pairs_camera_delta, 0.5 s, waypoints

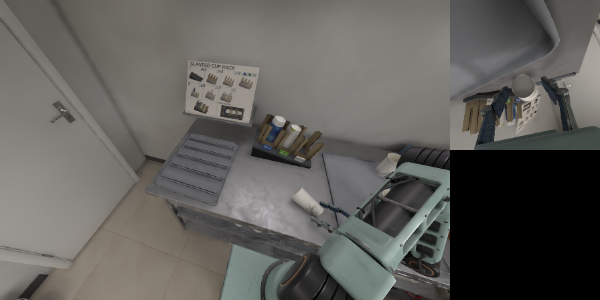R 421 276 666, -62 -19 76, -72 51 -47, 83. Base. Head 17 47. Camera 1570, 0 -68 -73

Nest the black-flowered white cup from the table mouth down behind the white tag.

position x=+2 y=+9 z=+6 rotation rx=+2.5 ry=-1.6 rz=+2.2 | base forward=+0 left=+0 turn_left=+0.0
